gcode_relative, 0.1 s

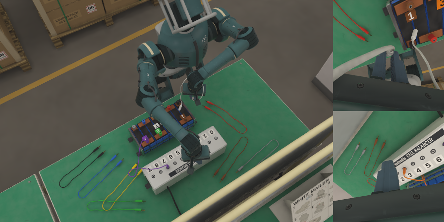R 622 -299 311, 13 18 -98, -48 -85 -22, 0. L 297 -114 230, -12 6 -99, -59 -80 2, 10. Base. Camera 948 -601 1617, -42 21 -88, 52 85 -4

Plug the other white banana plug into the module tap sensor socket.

T1 G91 G1 X0.0 Y0.0 Z0.0 A0.0 B0.0 C0.0 S0.2
T2 G91 G1 X0.0 Y0.0 Z0.0 A0.0 B0.0 C0.0 S0.3
